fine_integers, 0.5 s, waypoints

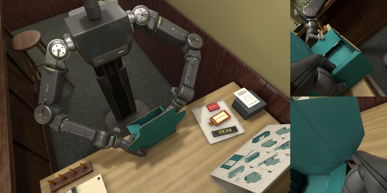R 506 -57 916, -17 87 -46, 94 1 -34, 81, tips -2 -11 101, 19 90 104, 3 101 103, -13 108 94, -29 98 78. L 452 129 889, -1 -1 -100, -7 100 -1, 4, tips 14 -29 103, 17 -45 105, 3 -46 104, -10 -54 102, -23 -46 92. Base. Camera 887 -135 1818, -55 20 -81, 47 88 -10
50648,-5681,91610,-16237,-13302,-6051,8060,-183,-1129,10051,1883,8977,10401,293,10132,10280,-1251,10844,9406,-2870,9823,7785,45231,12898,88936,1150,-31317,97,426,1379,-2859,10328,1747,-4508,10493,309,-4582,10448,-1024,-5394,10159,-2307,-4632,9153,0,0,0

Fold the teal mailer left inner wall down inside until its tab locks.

50587,-5659,91096,-16154,-13615,-6163,7852,-2073,-544,9509,1941,9093,10354,287,10115,10286,-1272,10796,9340,-2931,9913,7736,46925,12822,88407,52,-31351,104,0,1536,-5572,9032,1626,-3094,9891,371,-3754,10158,-1022,-5039,10130,-2258,-4485,9095,5,2,2
